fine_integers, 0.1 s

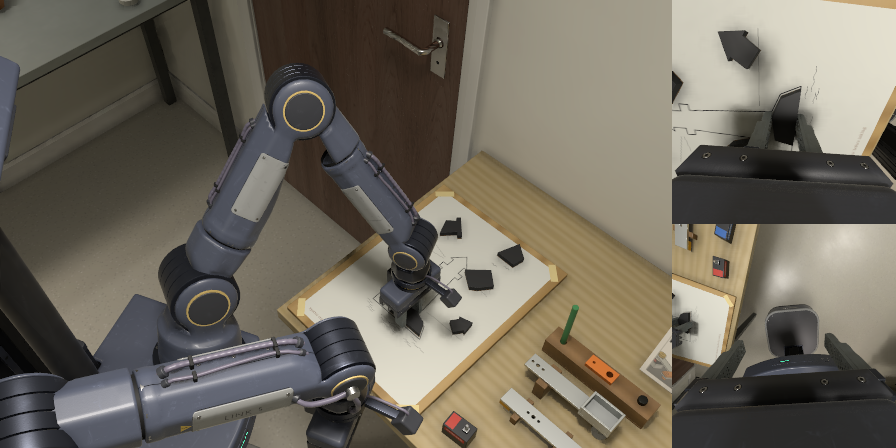R 374 47 274, 0 0 -100, 0 -100 0, 110. L 352 403 17, 0 0 -100, -43 -90 0, 32. Base. Camera 542 -274 1194, -27 55 -79, 93 38 -5
37439,4734,27408,31398,8,-29,11000,35194,40339,1728,30646,-6909,-2,3226,0,0,0

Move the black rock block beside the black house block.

37419,4720,27415,31402,8,-9,11000,35198,40364,1564,30653,-6900,3,4726,-15,-11,-6
